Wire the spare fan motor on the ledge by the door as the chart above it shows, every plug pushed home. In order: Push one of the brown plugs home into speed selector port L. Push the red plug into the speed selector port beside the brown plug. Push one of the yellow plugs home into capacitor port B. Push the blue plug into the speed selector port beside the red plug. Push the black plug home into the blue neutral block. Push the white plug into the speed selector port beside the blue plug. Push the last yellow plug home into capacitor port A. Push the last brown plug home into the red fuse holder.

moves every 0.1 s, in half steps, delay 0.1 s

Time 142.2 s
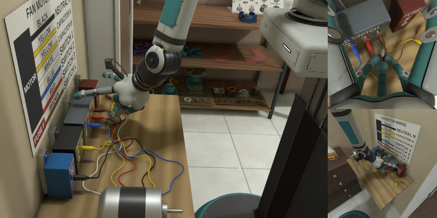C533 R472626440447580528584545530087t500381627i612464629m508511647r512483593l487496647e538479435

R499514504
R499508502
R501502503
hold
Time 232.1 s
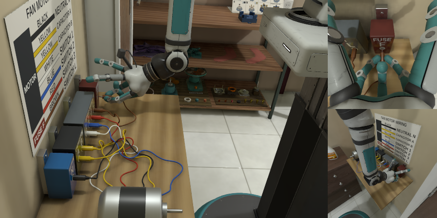C533 R464627464417556499545567559085t500381627i612464629m508510645r512483593l489496646e526491465

hold
hold
hold
hold
hold
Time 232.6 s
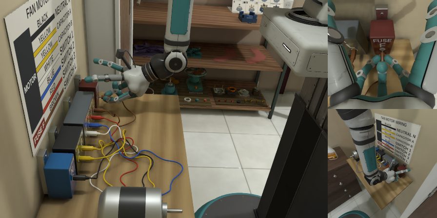C533 R463627464417556499545567559085t500381627i612464629m508510645r512483593l489496646e526491464

R497498501
R494498500
R493498502
R491498501
hold
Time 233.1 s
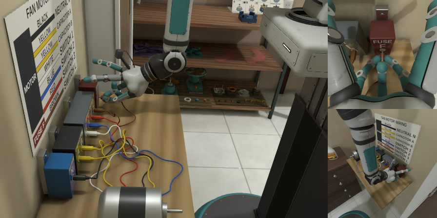C533 R463628464417556499545567559086t500381627i612464629m507510645r512483593l488497646e526491464

R496496501
hold
hold
hold
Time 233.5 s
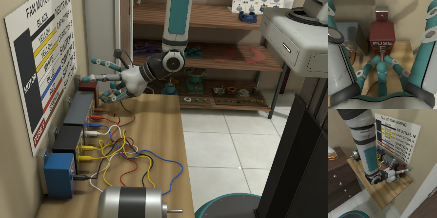C533 R462627464417556499545567559086t500381627i612464629m507510645r512483593l488497646e526491464

R497498501
R496498501
hold
hold
hold
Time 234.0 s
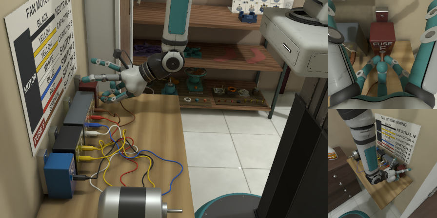C533 R461627464417556500545567559086t500381627i612464629m507511645r512483593l488497646e526491464

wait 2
Rm503505500l494498500
hold
R497498501m504505500
Rm504505500l494498500
Rm502501501l498499501
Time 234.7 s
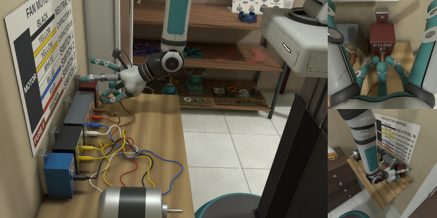C533 R461627464417556499545567559088t500381627i612464629m509514645r512483593l484496645e526491464

Rl500499501
Rm500498501
hold
hold
R518500503
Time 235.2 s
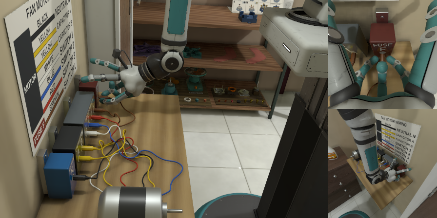C533 R461627464417556499545567559090t500381627i612464629m511515646r512483593l482495646e526491464

R532502506500498500500
R532502506
R526504504500498500500
R514502502
